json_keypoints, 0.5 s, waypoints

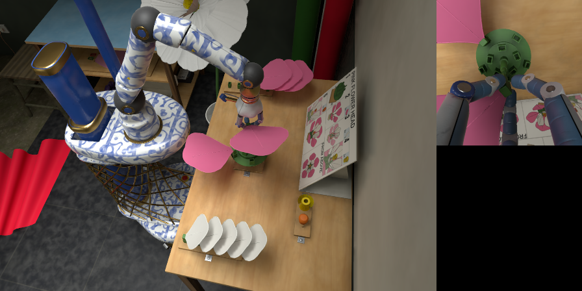R 486 15 995, -8 6 -99, 60 80 0, 12, tips 0 -14 147, 10 6 147, -13 9 148. Base. Camera 635 -702 1933, -21 53 -82, 97 21 -11
{"arm": {"points": [496.0, 8.5, 1114.6, 476.7, 2.6, 995.2, 495.6, 28.2, 995.2], "thumb": [0.0, -14.4, 147.3], "index": [10.2, 5.8, 146.6], "middle": [-12.8, 8.9, 148.1]}, "base": [0.0, 0.0, 0.000]}

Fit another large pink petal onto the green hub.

{"arm": {"points": [513.2, -60.0, 1059.4, 499.1, -59.5, 939.8, 513.8, -45.9, 939.8], "thumb": [0.0, -4.8, 142.8], "index": [10.2, 5.7, 146.7], "middle": [-1.2, -3.9, 140.3]}, "base": [0.0, 0.1, 0.000]}
